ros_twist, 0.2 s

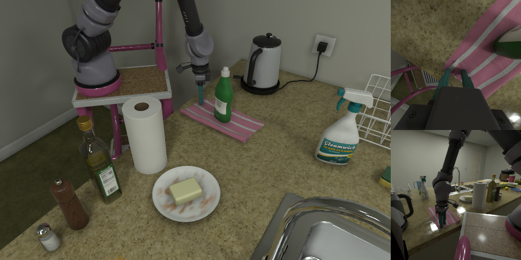R 282 317 14, 0 4 -100, 98 -19 0, 27. Camera 1235 130 683, -74 13 -66, 17 99 0

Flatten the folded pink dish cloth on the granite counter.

twist: {linear: {x: -0.017, y: 0.007, z: 0.000}, angular: {x: 0.00, y: 0.00, z: 0.00}}
gripper: {position: 0.028}
